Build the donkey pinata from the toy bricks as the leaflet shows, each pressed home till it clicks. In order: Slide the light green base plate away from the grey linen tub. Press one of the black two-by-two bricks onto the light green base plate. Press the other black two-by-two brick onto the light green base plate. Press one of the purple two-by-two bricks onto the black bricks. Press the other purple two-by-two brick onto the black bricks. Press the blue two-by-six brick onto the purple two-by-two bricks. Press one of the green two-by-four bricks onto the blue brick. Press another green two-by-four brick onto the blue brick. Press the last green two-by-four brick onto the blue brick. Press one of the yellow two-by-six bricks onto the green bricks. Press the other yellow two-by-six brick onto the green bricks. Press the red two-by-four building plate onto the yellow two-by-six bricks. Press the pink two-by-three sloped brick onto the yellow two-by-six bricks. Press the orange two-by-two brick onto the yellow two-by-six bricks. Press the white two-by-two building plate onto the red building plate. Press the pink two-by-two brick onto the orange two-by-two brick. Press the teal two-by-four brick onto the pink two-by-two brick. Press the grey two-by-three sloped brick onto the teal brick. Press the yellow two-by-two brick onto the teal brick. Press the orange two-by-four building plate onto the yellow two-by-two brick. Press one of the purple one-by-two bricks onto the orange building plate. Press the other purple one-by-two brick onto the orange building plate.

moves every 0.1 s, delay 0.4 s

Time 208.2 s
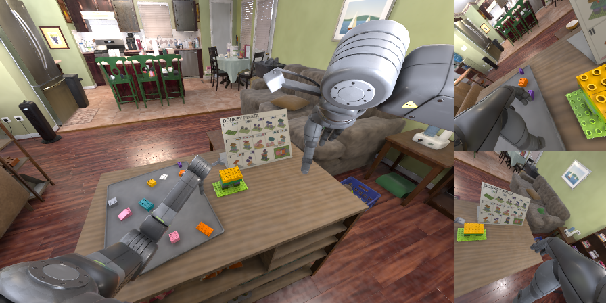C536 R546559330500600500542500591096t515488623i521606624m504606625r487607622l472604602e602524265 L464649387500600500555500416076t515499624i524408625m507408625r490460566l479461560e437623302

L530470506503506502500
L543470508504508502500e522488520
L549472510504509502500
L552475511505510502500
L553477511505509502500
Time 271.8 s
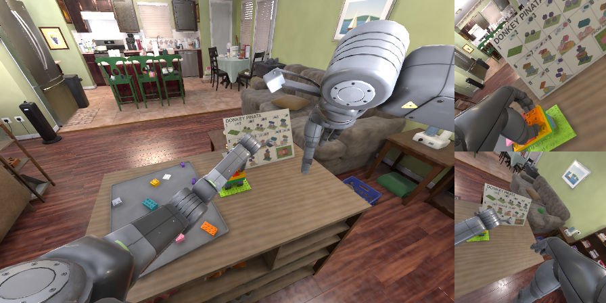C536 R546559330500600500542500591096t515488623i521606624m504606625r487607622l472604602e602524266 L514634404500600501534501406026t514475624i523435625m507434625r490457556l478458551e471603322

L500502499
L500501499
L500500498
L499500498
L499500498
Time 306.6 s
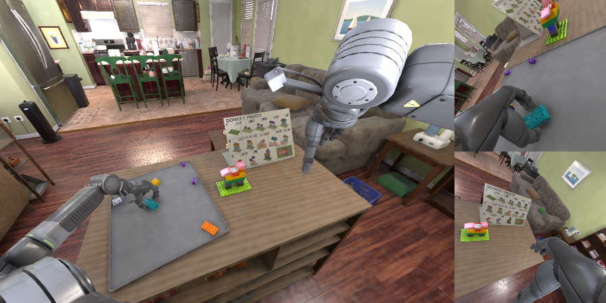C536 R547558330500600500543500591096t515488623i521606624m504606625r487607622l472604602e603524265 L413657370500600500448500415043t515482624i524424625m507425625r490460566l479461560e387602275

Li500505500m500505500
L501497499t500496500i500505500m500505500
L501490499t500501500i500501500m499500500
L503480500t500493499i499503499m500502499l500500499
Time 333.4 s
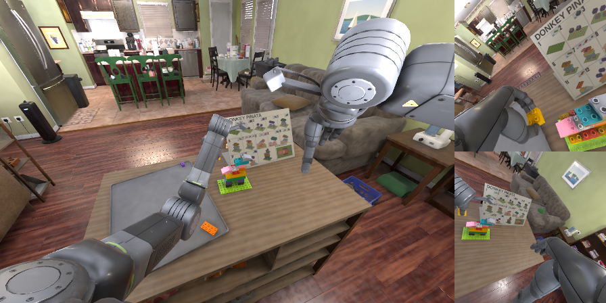C536 R546558330500600500543500591096t515488623i521606624m504606625r487607622l472604602e602523265 L488615404499600500539500408027t515475625i524434626m507433625r490458556l478458551e467607319

L520507499
L507507499
hold
hold
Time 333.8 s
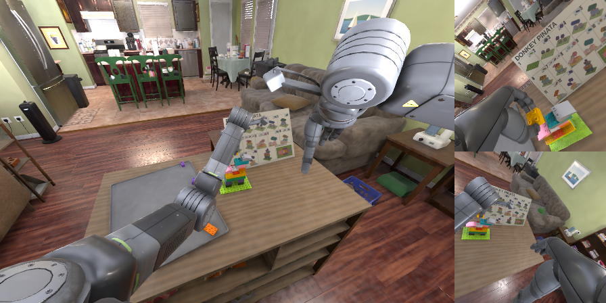C536 R546558329500600500543500591096t515488623i521606624m504606625r487607622l472604602e602523265 L508610404500600500526500403027t515475625i524434626m506433625r490457556l478458551e477600321

hold
hold
L498501500500499501500
L497504501499498501500
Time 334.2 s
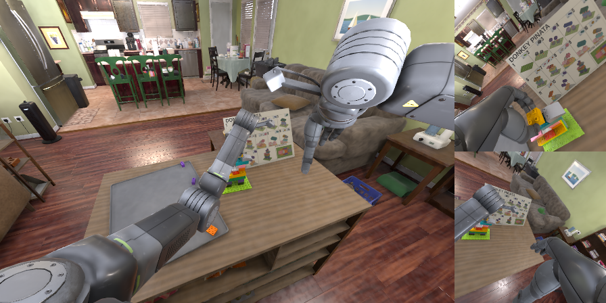C536 R546558329500600500542500591096t515488623i521606624m504606625r487607622l472604602e602523265 L512612404500600500526500403027t515475625i524434626m506433625r490457556l478458551e480599321

L497507500
L498508500
L500510499500499500500
L501509499
L502507499
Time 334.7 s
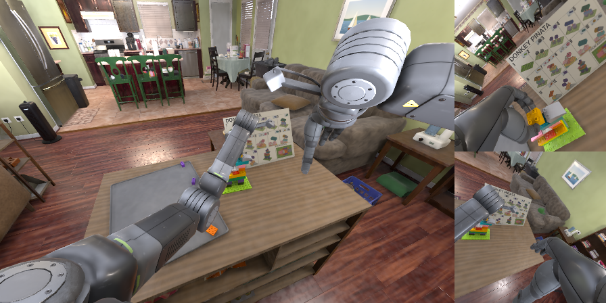C536 R546558329500600500542500591096t515488623i521606624m504606625r487607622l472604602e602523265 L511613405499600500527500404027t515475625i524434626m506433625r490457556l478458551e480599321

L501503499
L501502499
hold
L500501499
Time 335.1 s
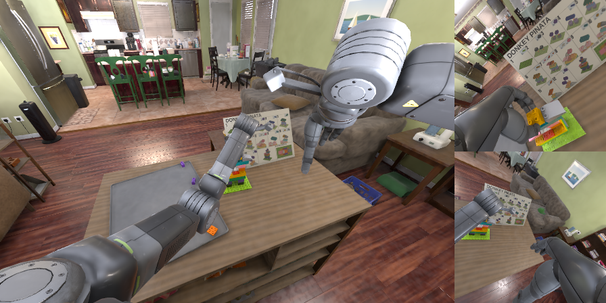C536 R546558329500600500543500591096t515488623i521606624m504606625r487607622l472604602e602523265 L511617405499600499528499404027t515475625i524434626m506433625r490457556l478458551e480600320

L499501499
hold
hold
L500500499500501500500t502479494i498511497m499510496
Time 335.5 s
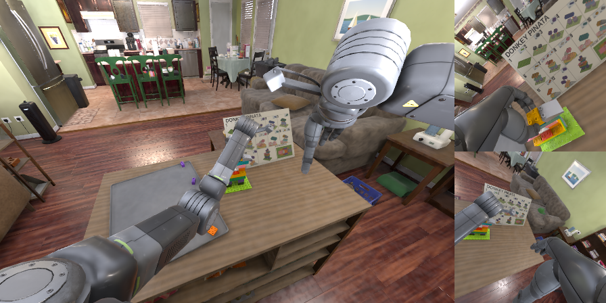C536 R546558329500600500542500591096t515488623i521606624m504606625r487607622l472604602e602523265 L511618405499600499528499404027t515475625i524434626m506433625r490457556l478458551e480601320

Lt502475492i498513496m499512495
L499500499t502474491i498514496
hold
L499501499
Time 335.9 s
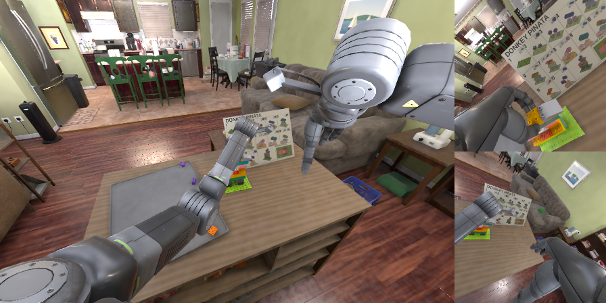C536 R546558330500600500542500591096t515488623i521606624m504606625r487607622l472604602e602523265 L511619405499600499528499404026t515475625i524434626m506433625r490457556l478458551e480601320

L500503499
L500505499
L500507499
L500508499
L500508499
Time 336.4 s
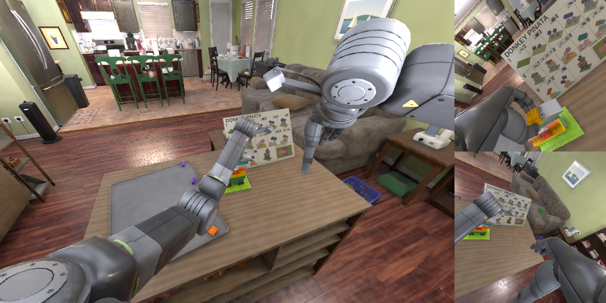C536 R546558330500600500542500591096t515488623i521606624m504606625r487607622l472604602e602523265 L511619405499600499527499404026t515474624i524434626m506433625r490457556l478458551e479601320

hold
hold
L499504499
L499503499
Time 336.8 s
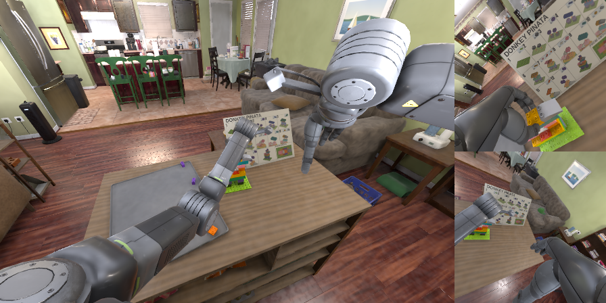C536 R546558330500600500542500591096t515488623i521606624m504606625r487607622l472604602e602524266 L511620406500600500528500404026t515475624i524434625m506434624r490457556l478458551e480601320

L499502499
L499500499
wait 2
Lt502480494i498510497m500508497
L500499498t500493499i499503499m500503499
Lt500501500i500499500m500499500
